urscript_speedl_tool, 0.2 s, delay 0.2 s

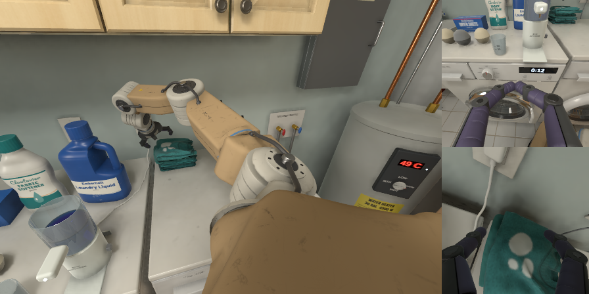R -275 388 692, -2 74 68, 83 -36 43, 94, tips 0 -56 146, 0 55 147. L -311 439 -38, -32 41 85, 93 0 36, 0, tips 0 7 145, 0 -7 146. Base. Head -75 32. Camera 500, 0 52 85, 100 0 0

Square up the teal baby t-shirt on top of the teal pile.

speedl(in_tool([-0.007, 0.001, 0.007, -0.09, 0.00, -0.16]), a=5) # right
rq_move(38) # right
set_thumb([0.000, -0.020, 0.000]) # right
set_index([0.000, 0.015, 0.000]) # right
speedl(in_tool([0.000, 0.000, 0.000, 0.00, 0.00, 0.00]), a=5) # left
rq_move(255) # left
set_thumb([0.000, 0.000, 0.000]) # left
set_index([0.000, 0.000, 0.000]) # left
set_base([0.000, 0.000, 0.00])
set_head([0.00, 0.00])
